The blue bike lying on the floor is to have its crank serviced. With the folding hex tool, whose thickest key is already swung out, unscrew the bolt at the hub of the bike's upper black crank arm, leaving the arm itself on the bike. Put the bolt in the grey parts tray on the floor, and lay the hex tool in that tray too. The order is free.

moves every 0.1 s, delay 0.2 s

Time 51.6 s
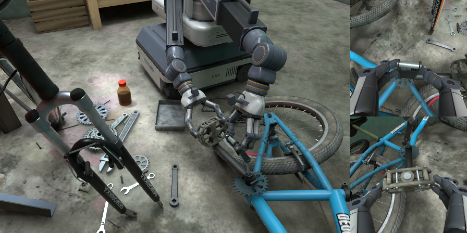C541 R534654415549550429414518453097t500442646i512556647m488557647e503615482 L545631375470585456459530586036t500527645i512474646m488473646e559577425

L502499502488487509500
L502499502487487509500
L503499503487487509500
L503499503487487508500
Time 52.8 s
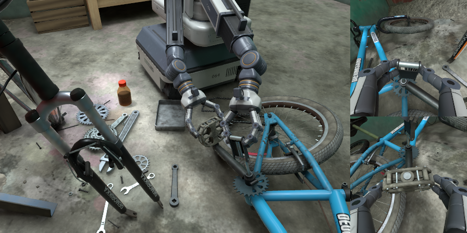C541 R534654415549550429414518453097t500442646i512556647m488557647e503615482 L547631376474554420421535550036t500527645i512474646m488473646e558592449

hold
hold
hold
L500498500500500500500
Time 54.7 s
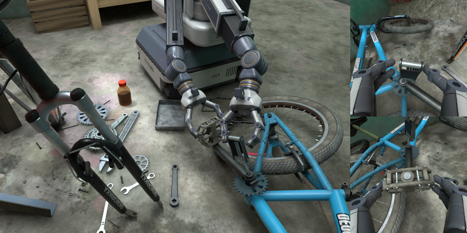C541 R534654415549550429414518453097t500442646i512556647m488557647e503615482 L547631376473554420420534550058t500539645i512464647m488464647e559592449

L499497500503500490500i500496500
L499496500506502485500
L499495500508504481500t500501500
L499494499509509474500
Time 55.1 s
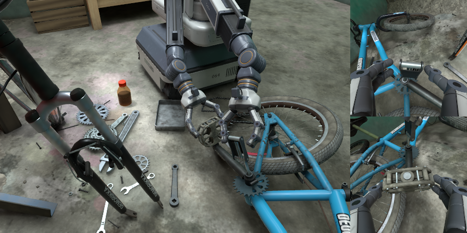C541 R534654415549550429414518453097t500442646i512556647m488557647e503615482 L547630376478559422424540551065t500542646i512460647m488460647e557590449

L498494500510515468500
L498494499511521464500
L498493499514527461500
L497494499517532460500
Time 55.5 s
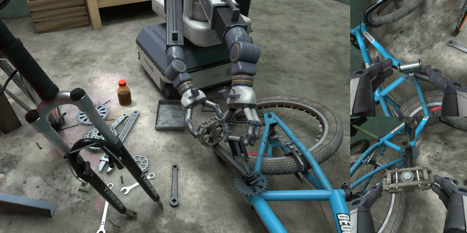C541 R534654415549550429414518453097t500442646i512556647m488557647e503615482 L546629376492574433453556568066t500542646i512459646m488459647e550582443

L497494499519534461500
L498494499520532466500
L498494499522529471500t500499500i500501500m500501500
L497494498522523476500
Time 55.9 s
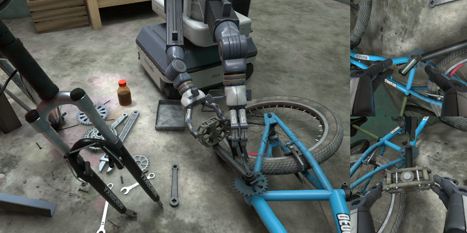C541 R534654415549550429414518453097t500442646i512556647m488557647e503615482 L546628376511587452519546587066t500542646i512459646m488459647e541575432

L497495498520517481500t500495500i500504500m500504500
L498496499517510486500t500496500i500504500m500504500
L499496499513504490500t500495500i500505500m500505500
L499497499508500494500t500495500i500505500m500505500
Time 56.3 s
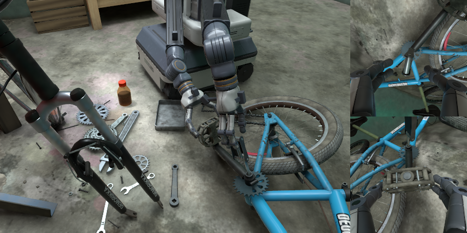C541 R534654415549550429414518453097t500442646i512556647m488557647e503615482 L545626376528592472555508583062t500540646i512461646m488461647e531570420

L499498500504499497500t500495500i500505500m500505500
Lt500495500i500505500m500505500
L500498501500500500500t500495500i500505500m500505500
Lt500495500i500505500m500505500
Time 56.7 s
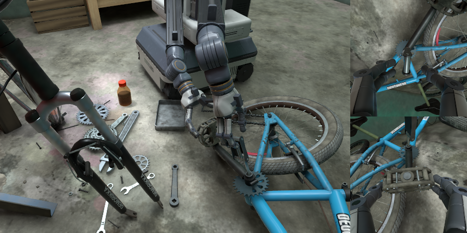C541 R534654415549550429414518453097t500442646i512556647m488557647e503615482 L545626376535592482556495583051t500534646i512467647m488466647e527570412

L500498500t500495500i500505500m500505500
Lt500494500i500505500m500505500
Lt500494500i500505500m500505500
Lt500494500i500505500m500505500
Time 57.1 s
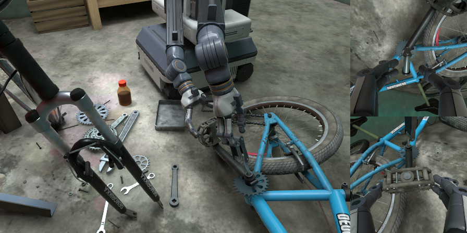C541 R534654415549550429414518453097t500442646i512556647m488557647e503615482 L545626376535592482556495583040t500529646i512472647m488472647e527570413

Lt500494500i500505500m500505500
Lt500494500i500505500m500505500
Lt500494500i500505500m500505500
Lt500494500i500505500m500505500
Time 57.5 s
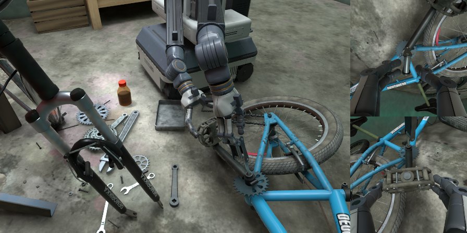C541 R534654415549550429414518453097t500442646i512556647m488557647e503615482 L545626376535592482556495583027t500521646i512478647m488477647e527570412

Lt500494500i500505500m500501500
Lt500494500i500505500m500499500
Lt500494500i500505500
Lt500494500i500505500
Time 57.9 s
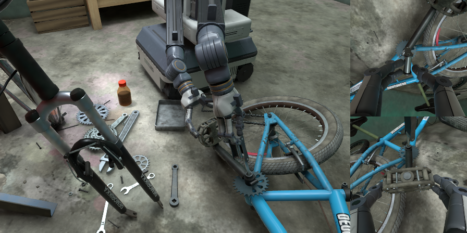C541 R534654415549550429414518453097t500442646i512556647m488557647e503615482 L545626376535592482556495583015t500514646i512483647m488481647e527570412

Lt500497500i500501500
Lt500495497i500504498m500505498
Lt500491495i500508496m500509497
Lt500488493i500511495m500511496
Lm500509497
L499498499497491502500m500508498
L499498498491476505500t500489495
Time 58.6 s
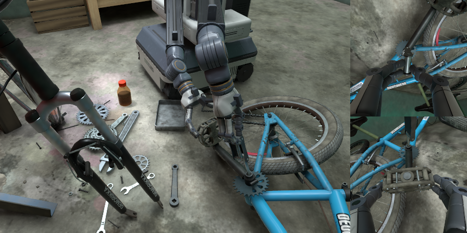C541 R534654415549550429414518453097t500442646i512556647m488557647e503615482 L545626376535592482556495583008t500509645i512486646m488482646e527570412

L499498496487465508500
L500497495485459510500m500509497
L501497495484456511500
L502496495483454511500
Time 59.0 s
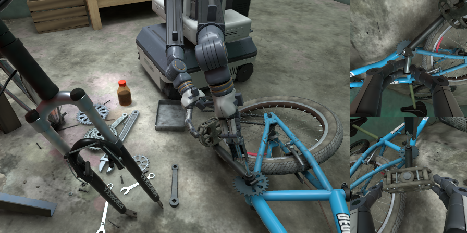C541 R534654415549550429414518453097t500442646i512556647m488557647e503615482 L545626375534592482531507595008t500509645i512487646m488482646e527569411

L503496495482452511500
L504496496482450511500
L504496497482449511500
L505496498481449512500
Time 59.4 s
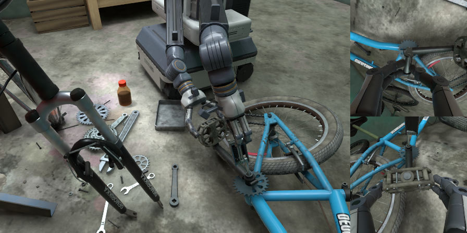C541 R534654415549550429414518453097t500442646i512556647m488557647e503615482 L545625373531593482466529589008t500509645i512487646m488482646e529568409

L505495499481449512500
L506495500481449511500
L506496501482450511500
L506496502482451511500
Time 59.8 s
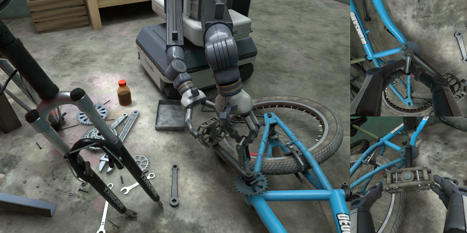C541 R534654415549550429414518453097t500442646i512556647m488557647e503615482 L547624372529593480413535535008t500509645i512487646m488482646e531567409

L505496503482453511500
L504497504483455510500
L503497505484458509500
L503498505486460509500i500507498m500510497
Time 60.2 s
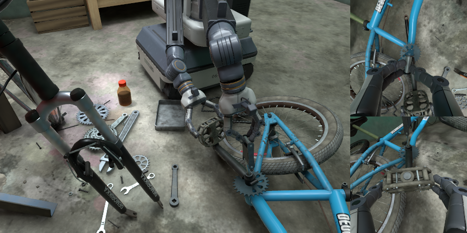C541 R534654415549550429414518453097t500442646i512556647m488557647e503615482 L550624372529593477409520463007t500509645i512488645m488482646e533567411

L502498504490471507500
L501500501495486503500t500497499i500501500m500506498
L501500500t500500501i500498501m500504499
L501500500500499500500
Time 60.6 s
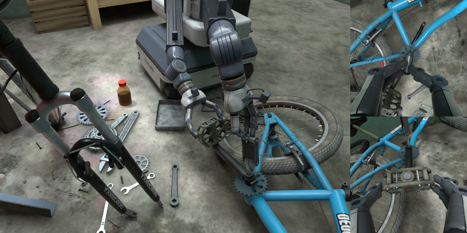C541 R534654415549550429414518453097t500442646i512556647m488557647e503615482 L551623374531592476441499420003t500506644i512491645m488483646e534567414

hold
Li500501500
L500498500500500500500i500501500
Lt500501500
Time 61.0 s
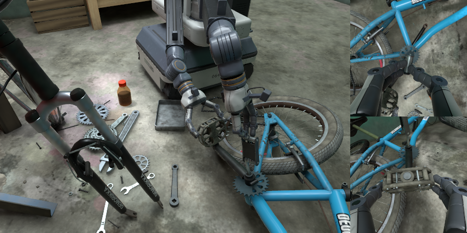C541 R534654415549550429414518453097t500442646i512556647m488557647e503615482 L551623374531592476444497417004t500506644i512489646m488482646e534567414

Lt500499500i500501500m500506499
Lm500505499
Li500501500
L500498500i500501500
Li500501500
Lt500498499
Lm500505498
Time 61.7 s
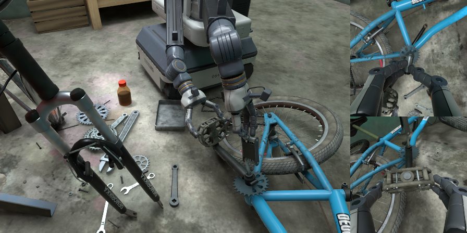C541 R534654415549550429414518453097t500442646i512556647m488557647e503615482 L551622374531592476444497417002t500507645i512491645m488484646e534566414

Lm500503499
Lt500500501m500501500
Lt500502500i500499500m500499500
Lt500503500i500497500m500497500
Lt500505500i500495500m500496500
Lt500508500i500493500m500494500
Lt500513501i500491501m500493500
Li500492501m500496500
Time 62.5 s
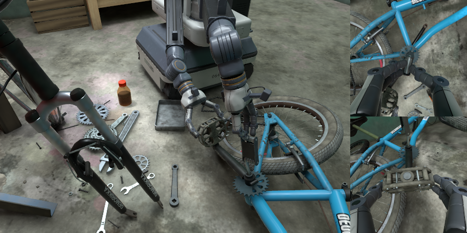C541 R534654415549550429414518453097t500442646i512556647m488557647e503615482 L551622374531592476444497417008t500510645i512489645m488481646e534566414

Lm500500501
Lm500503500
L499498501t500505500i500494500m500499500
L498495502500502500500
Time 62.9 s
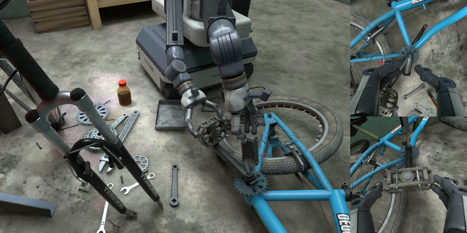C541 R534654415549550429414518453097t500442646i512556647m488557647e503615482 L551622374531592476444497417026t500521645i512480646m488476647e534566414

L498491503501507499500
L498489504504518496500
L498491503508531492500
L498494502511543488500
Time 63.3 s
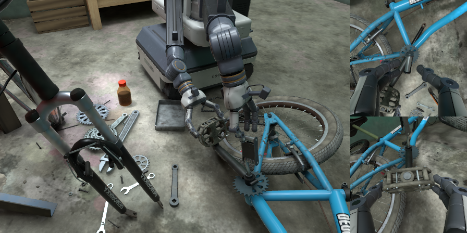C541 R534654415549550429414518453097t500442646i512556647m488557647e503615482 L550620374530592475438499421033t500526645i512475646m488475646e533565415

L499497501514551486500
L500498501515554485500
L501499500515555485500
Rt500536497i500465498m500464498 L500499500515555485500
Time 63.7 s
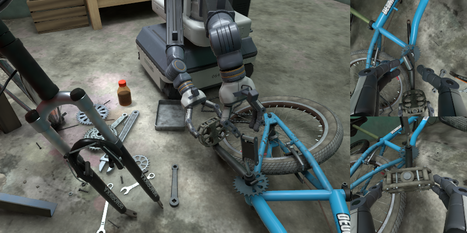C541 R534654415549550429414518453097t500442646i512556647m488557647e503615482 L549619375529591471406521474034t500526645i512475646m488475646e533564418

L500499500515555485500
L500498500515555484500
L500498500515555484500
L499499500515555484500
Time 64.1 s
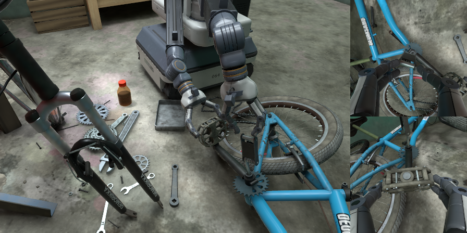C541 R534654415549550429414518453097t500441646i512555647m488556647e503615482 L550619375525592469423538551034t500526645i512475646m488475646e535564419

L500499501515554484500
L500499501515553484500
L500498500514550484500
L500499500513547485500
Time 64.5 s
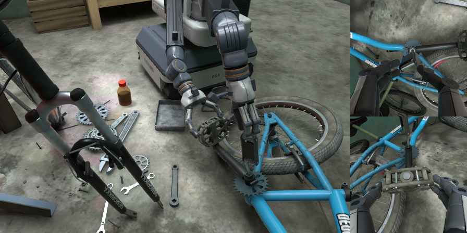C541 R534654415549550429414518453097t500441645i512555647m488556647e503615482 L549619375523593470491533594034t500526645i512475646m488475646e536564419

L499499500512543486500
L499499500511537488500t500496499i500503500m500503499
L499498500508528491500t500499500i500499500m500501500
L500498500504515495500t500495499i500503500m500504500
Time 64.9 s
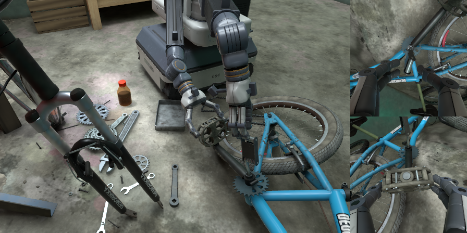C541 R534654415549550429414517453097t500441645i512555647m488556647e503615482 L549619375523593471555512583034t500526645i512475646m488475646e536563418

Lt500500501i500500501m500499500
Lt500495499i500504499m500503499
L500499501500500500500t500502500i500501500m500499500
Lt500502500
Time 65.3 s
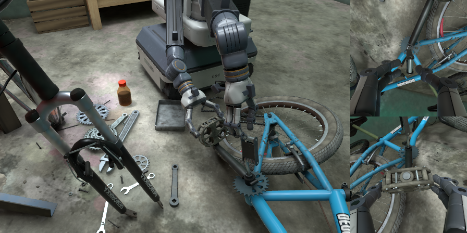C541 R534654415549550429414517453097t500441645i512555647m488556647e503615482 L549619375524593472571503571027t500521645i512478646m488478646e536563417

Lm500499501
L500499499501499500500t500500501
L502501498502498499500t500496499i500503499m500503499
L504504496504497498500t500499500i500501500m500501500
L505507496505497498500
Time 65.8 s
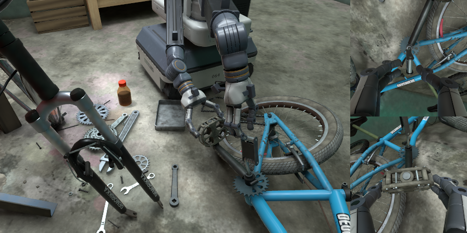C541 R534654415549550429414517453097t500441645i512555647m488556647e503615482 L549619375524593473570502571029t500524645i512478646m488477647e536563417

L505508496505497499500i500499501
L504507498503497499500
L502505499502498499500t500496500i500504500m500505500
Rt500538497i500467498m500466498 Li500505500
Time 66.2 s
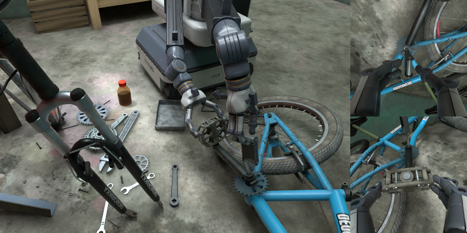C541 R534654415549550429414517453097t500441645i512555647m488556647e503615482 L551623373527594480567496574028t500522645i512478646m488478646e536566411

L500500500t500496500i500505500m500505500
Lt500496500i500505500m500505500
Lt500496500i500505500m500505500
Lt500496500i500505500m500505500
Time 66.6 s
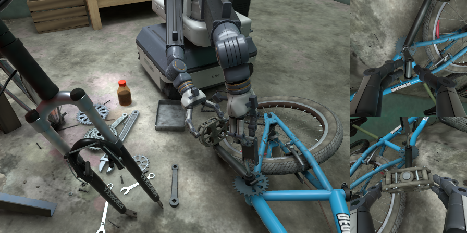C541 R534654415549550429414517453097t500441645i512555647m488556647e503615482 L552624373528594482566495575019t500519645i512482647m488482646e536567409

Lt500496500i500505500m500505500
Lt500496500i500505500m500505500
Lt500501500i500505500m500505500
Lt500501500i500506500m500501500
Lt500496499i500503499m500503499
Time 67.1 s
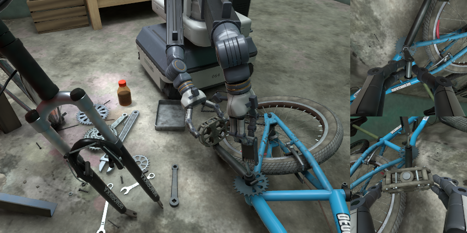C541 R534654415549550429414517453097t500441645i512555647m488556647e503615482 L552624373528594482566495575010t500514646i512488647m488488647e536567409

Lt500489496i500505497m500505497
Lt500484494i500507496m500508496
Li500509496m500509496
L500498501499495501500m500510496
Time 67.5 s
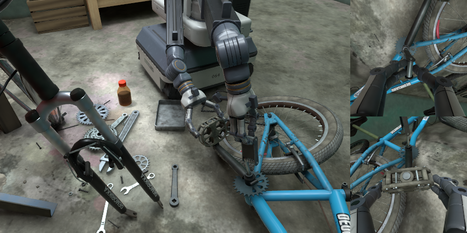C541 R534654415549550429414517453097t500441645i512555647m488556647e503615482 L552624373528594482566495575009t500515646i512490647m488489647e536567409

L500499503494481503500
L500500505490466506500
L498500507487457508500
L497501507486453509500
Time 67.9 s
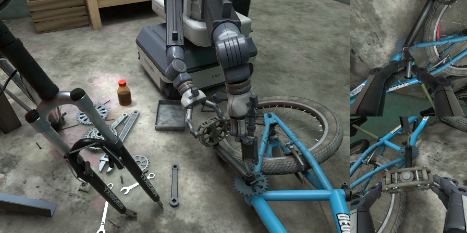C541 R534654415549550429414517453097t500441645i512555647m488556647e503615482 L552624373528594482558499582007t500513645i512490647m488489647e536567410

L495501507485451509500
L494501506484449509500
L493501505484447510500
L493501504483446510500
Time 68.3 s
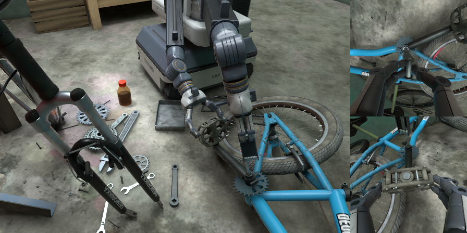C541 R534654415549550429414517453097t500441645i512555647m488556647e503615482 L551625376528594482497520598007t500513645i512489647m488489647e535568412

L492501502483445510500
L492501500483445511500
L492500498483445511500
L492500497483445511500
